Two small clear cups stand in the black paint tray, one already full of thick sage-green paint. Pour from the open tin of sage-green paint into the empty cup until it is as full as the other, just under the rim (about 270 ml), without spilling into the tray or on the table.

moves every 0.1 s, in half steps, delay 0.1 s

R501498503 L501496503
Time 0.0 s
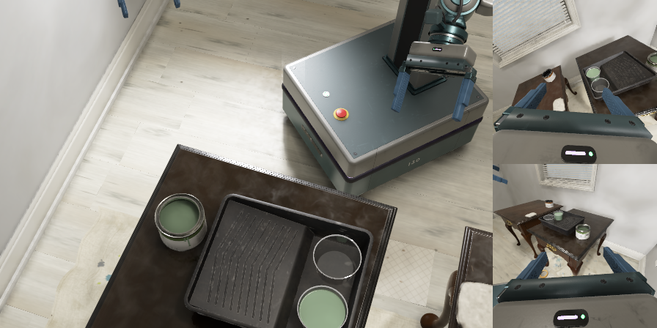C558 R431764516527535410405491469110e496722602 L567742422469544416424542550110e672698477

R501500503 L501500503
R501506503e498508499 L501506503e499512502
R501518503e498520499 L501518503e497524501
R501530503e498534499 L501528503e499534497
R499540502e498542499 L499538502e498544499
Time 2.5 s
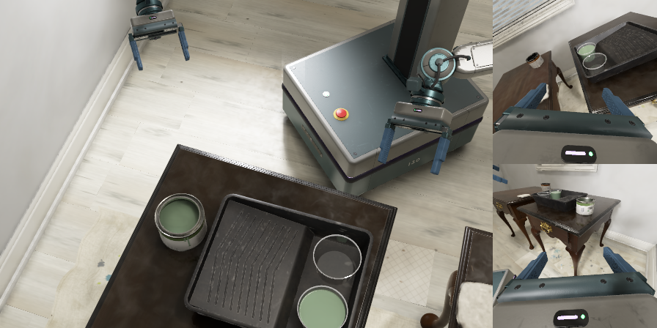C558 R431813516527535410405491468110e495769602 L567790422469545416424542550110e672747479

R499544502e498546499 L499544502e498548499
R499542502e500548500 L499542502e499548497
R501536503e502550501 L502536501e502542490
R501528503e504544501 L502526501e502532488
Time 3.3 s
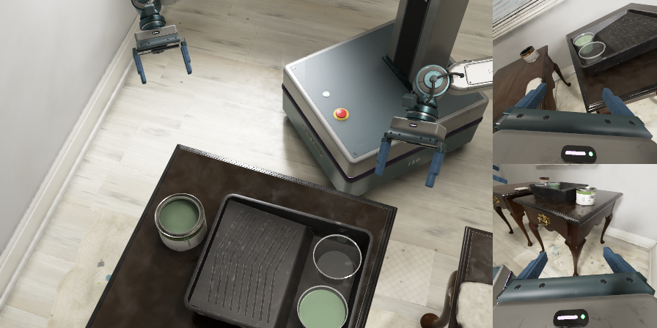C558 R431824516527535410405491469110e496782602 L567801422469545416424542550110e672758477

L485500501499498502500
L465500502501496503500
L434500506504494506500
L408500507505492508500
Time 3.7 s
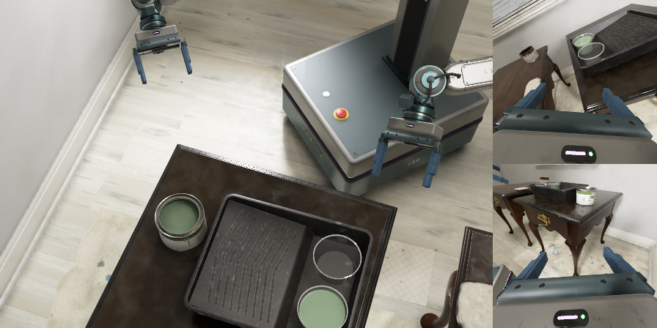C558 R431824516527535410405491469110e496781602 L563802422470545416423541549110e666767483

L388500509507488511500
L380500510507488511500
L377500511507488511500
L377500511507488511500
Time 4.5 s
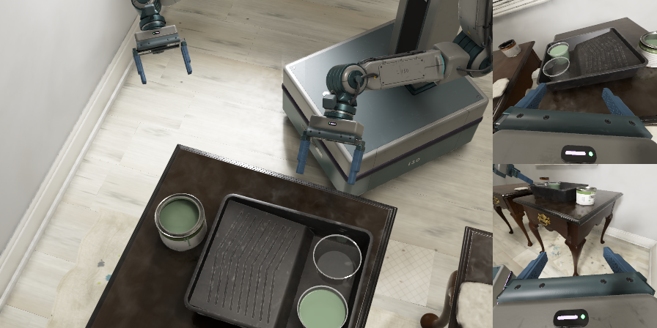C558 R431824516527535410405491469110e496782602 L520803426477549416412526539110e609797510

L378500509507488511500
L377500511507488511500
L377500511508488513500
L377500511508488513500
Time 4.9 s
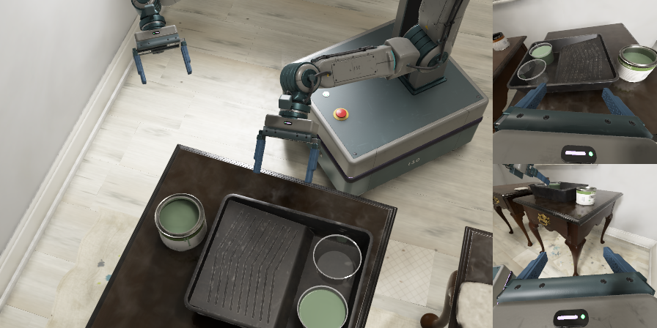C558 R431824516527535410405491469110e496782602 L497803427481551416407519532110e583796514

L378500509508488513500
L378502507508486513500
L381504506510482514500
L382506502511482517500
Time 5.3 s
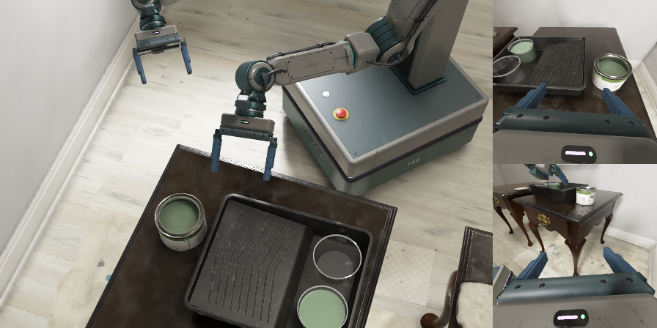C558 R431824516527535410405491469110e496782602 L474804429484554417403509525110e561789513

L385508495510486514500
L397514486
L425516479503496503500
L456518475503498503500
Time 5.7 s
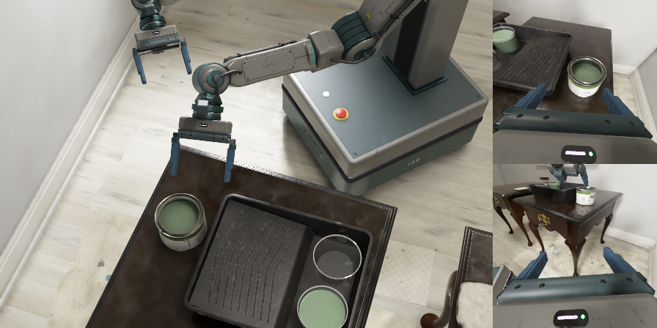C558 R431824516527535410405491469110e496782602 L453806428487557419401502516110e543779506

L483512481
L497504490
hold
hold
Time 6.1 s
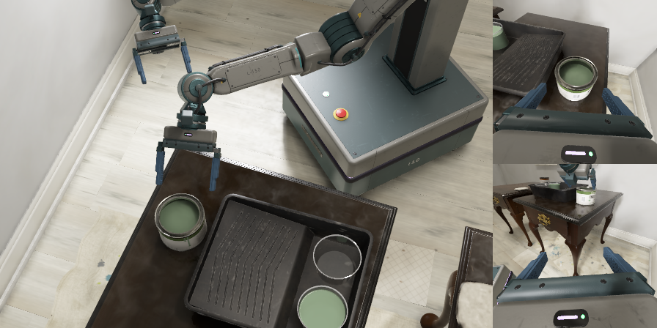C558 R431824516527535410405491469110e496782602 L449809425487557419401500516110e541777503

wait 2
L502498501
hold
L504496501
hold
L502496501
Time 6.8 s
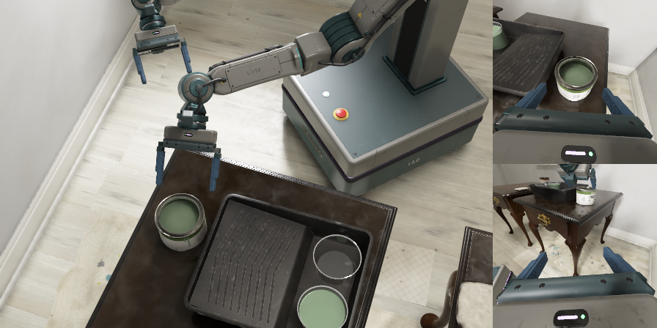C558 R431824516527535410405491469110e496782602 L450809425487557419401500516110e541777503

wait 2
L499504491
L496512482
L494520468
L492528457
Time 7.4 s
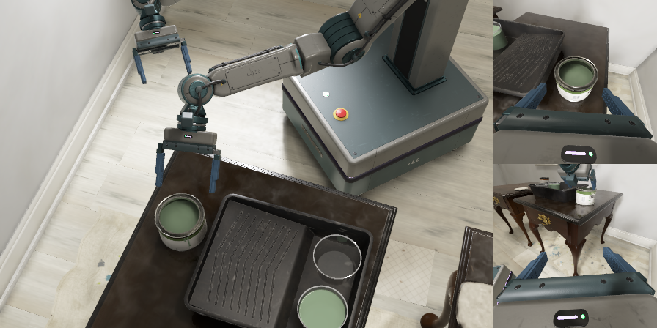C558 R431824516527535410405491469110e496782602 L449810423487557419401500516110e540776500

L492532450
L493534449
L494532451
L494530451
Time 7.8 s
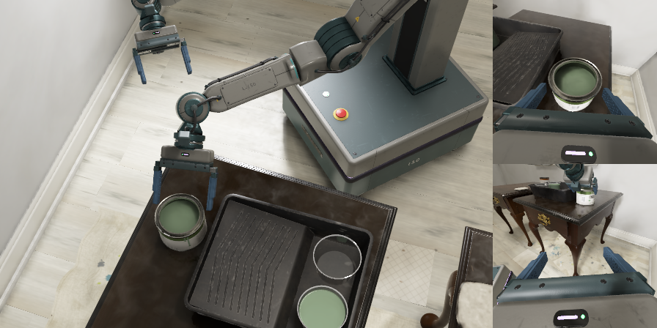C558 R431824516527535410405491469110e496782602 L447817414487557419401500516110e536771492

L495526460
L496518469
L500510483
hold
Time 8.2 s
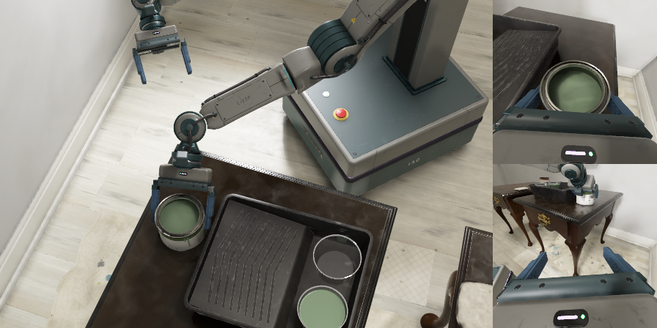C558 R431824516527535410405491469110e496782602 L446822406487557419401500516110e533766487

hold
L502496501500500500480
L502496501
hold
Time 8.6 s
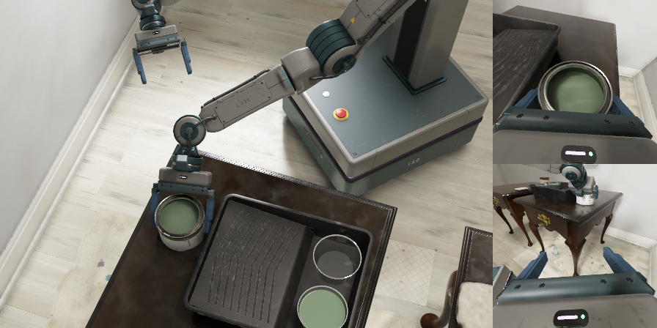C558 R431824516527535410405491469110e496782602 L446822406487557419401500516110e533766486

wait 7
L501494503
hold
hold
L503484503
L503472503
